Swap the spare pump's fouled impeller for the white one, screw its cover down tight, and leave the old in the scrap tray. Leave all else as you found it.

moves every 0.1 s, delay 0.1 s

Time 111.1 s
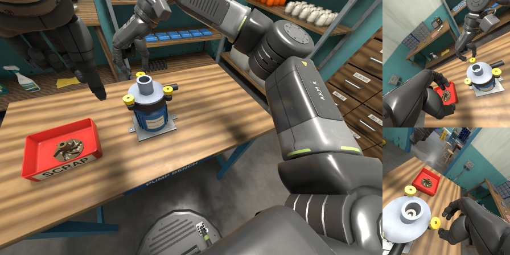C553 R462565348501600499404500473028t514525624i523568625m506568625r490540566l478539559e554534329 L463539299500600500566500425042t516482624i524424625m506425625r490460566l478461560e410494241

R533497483t513507500
R518498529t505505500
R495501552t501501500e476504503
R473502541e460499503
R469503512t499500500m498489498e467495501
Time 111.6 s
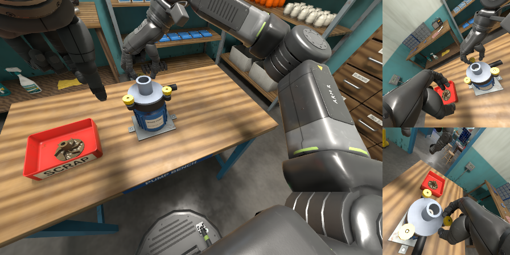C553 R469564348499600499404499472035t516525624i525573626m508577627r490540566l478539559e560536331 L462539300500600501566501425042t516482624i524424625m506425625r490460566l478461560e409495243

R483500472m500497499
R504497451m500499500
R525496462m500501500
R531497485t515505501
R517498523t508505500e506503500
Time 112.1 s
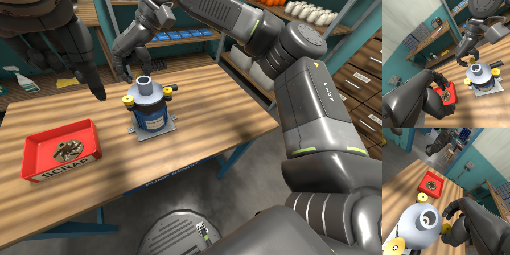C553 R466565340500600500404500473032t509521625i523568625m506568625r490540566l478539559e561534329 L463539299500600501566501425042t516482624i524424625m506425625r490460566l478461560e410494241

R496500546t501501500e479501502
R475501539
R469503515m498490498
R483501476m499497500
R504497453
